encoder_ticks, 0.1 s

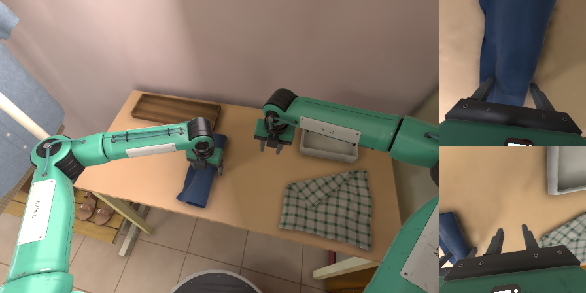R joints 112 37 -116 100 -75 75 -111, 598 -189 82, 1 0 -100, -20 -98 0, 41. L joints 87 22 -92 99 87 -87 65, 553 24 13, -1 0 -100, -22 -98 0, 82. Torso joints 484. Base. Camera 173 -84 751, 54 8 -84, 6 -100 -6
3325,2473,727,3188,1191,2901,781,41,3040,2296,997,3172,3039,1058,2783,82,484,0,0,2048

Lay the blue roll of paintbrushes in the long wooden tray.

3325,2473,727,3188,1191,2901,781,41,3040,2298,997,3176,3035,1061,2784,42,484,0,0,2048
